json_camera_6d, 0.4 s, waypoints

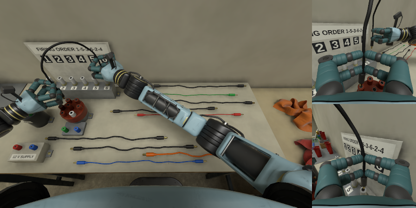R -241 -176 552, -77 -54 35, 64 -64 42, 1, tips 19 -8 109, 19 8 109, -19 9 109, -19 -8 109. L -366 -71 512, 64 -65 42, 77 53 -35, 1, tips 19 8 110, 19 -9 110, -19 -7 109, -19 7 109. Base. Head 0 57. Camera 572, 0 -54 -84
{"right": {"position": [-0.241, -0.176, 0.552], "rotation": [0.002, -0.545, -0.838, 0.639, -0.644, 0.420], "gripper": 0.001, "thumb": [0.019, -0.008, 0.109], "index": [0.019, 0.008, 0.109], "middle": [-0.019, 0.009, 0.109], "ring": [-0.019, -0.008, 0.109]}, "left": {"position": [-0.366, -0.071, 0.512], "rotation": [-0.002, -0.547, -0.837, 0.771, 0.532, -0.349], "gripper": 0.001, "thumb": [0.019, 0.008, 0.110], "index": [0.019, -0.009, 0.110], "middle": [-0.019, -0.007, 0.109], "ring": [-0.019, 0.007, 0.109]}, "base": [0.000, 0.000, 0.000], "head": [0.002, 0.993]}

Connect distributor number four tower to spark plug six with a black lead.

{"right": {"position": [-0.245, -0.170, 0.561], "rotation": [0.001, -0.545, -0.838, 0.639, -0.644, 0.420], "gripper": 0.000, "thumb": [0.019, 0.002, 0.101], "index": [0.019, -0.007, 0.097], "middle": [-0.019, -0.006, 0.097], "ring": [-0.019, 0.006, 0.097]}, "left": {"position": [-0.362, -0.068, 0.525], "rotation": [0.006, -0.541, -0.841, 0.771, 0.538, -0.340], "gripper": 0.000, "thumb": [0.019, 0.003, 0.106], "index": [0.019, -0.001, 0.104], "middle": [-0.019, -0.002, 0.104], "ring": [-0.019, 0.001, 0.104]}, "base": [0.000, 0.000, 0.000], "head": [-0.001, 0.993]}
